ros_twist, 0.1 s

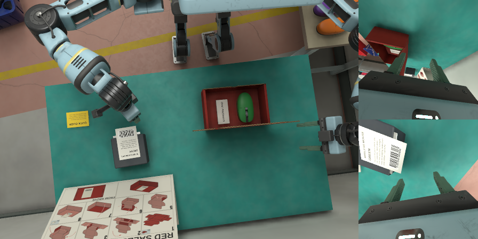R 491 -362 899, 15 0 -99, -83 -55 -13, 76. L 655 212 963, -3 -55 -83, 100 -4 -1, 64. Base. Camera 603 -208 1869, -6 2 -100, 13 99 1

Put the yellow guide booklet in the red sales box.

right_twist: {linear: {x: -0.010, y: -0.241, z: -0.020}, angular: {x: 0.03, y: 0.18, z: -0.69}}
right_gripper: {position: 0.076}
left_twist: {linear: {x: 0.000, y: 0.000, z: 0.000}, angular: {x: 0.00, y: 0.00, z: 0.00}}
left_gripper: {position: 0.064}
cmd_vel: {linear: {x: 0.000, y: 0.000}, angular: {z: 0.00}}
